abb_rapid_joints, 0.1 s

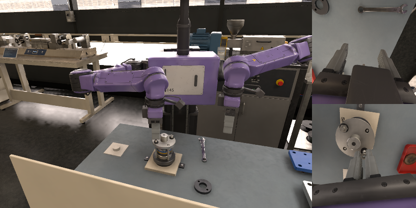R joints 95 42 96 113 -43 -120 -160, 435 -112 146, 0 0 -100, 100 5 0, 12. L joints 131 50 63 123 -35 -98 -10, 397 157 171, 0 0 -100, -97 26 0, 70. Torso joints 725. Base. Camera 1064 -57 557, -91 -7 -41, -7 100 -2
T_ROB_R: MoveAbsJ [94.5,41.8,95.7,113.1,-42.6,-119.6,-160.4], vmax, fine, tool0;
T_ROB_R: g_MoveTo 12.1;
T_ROB_L: MoveAbsJ [130.8,49.6,63.2,123.4,-35.4,-97.9,-9.5], vmax, fine, tool0;
T_ROB_L: g_MoveTo 69.7;
Set_torso [725.1];
Set_base [0.0,0.0,0.0];

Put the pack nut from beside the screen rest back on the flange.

T_ROB_R: MoveAbsJ [93.8,41.9,95.8,113.3,-43.7,-119.1,-161.2], vmax, fine, tool0;
T_ROB_R: g_MoveTo 0.1;
T_ROB_L: MoveAbsJ [130.8,49.6,63.2,123.4,-35.4,-97.9,-9.6], vmax, fine, tool0;
